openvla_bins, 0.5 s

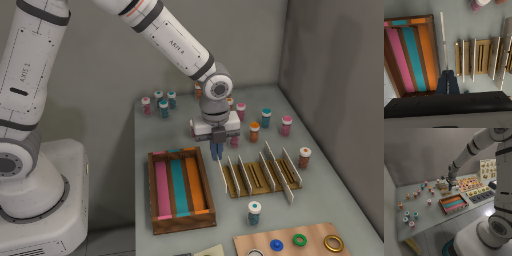R 65 71 880, 6 78 62, 99 -14 8, 2. Base. Camera 704, -5 -79 -61

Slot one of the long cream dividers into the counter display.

45 149 129 128 128 128 1 128 128 128
